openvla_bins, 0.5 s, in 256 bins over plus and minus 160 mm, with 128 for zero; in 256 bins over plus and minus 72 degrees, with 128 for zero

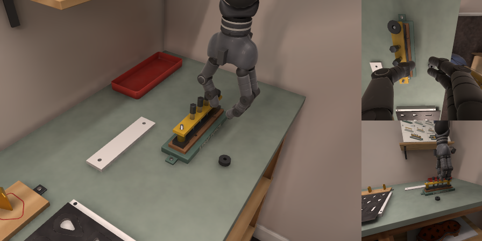R 104 -40 719, -3 79 61, 80 39 -46, 30, tips 0 -27 177, 15 26 178, -15 26 178. Base. Camera 1403, 4 -78 -62

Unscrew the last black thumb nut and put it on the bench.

124 69 156 127 157 151 54 128 127 128 128 129 128 128 129 128 128 128 128
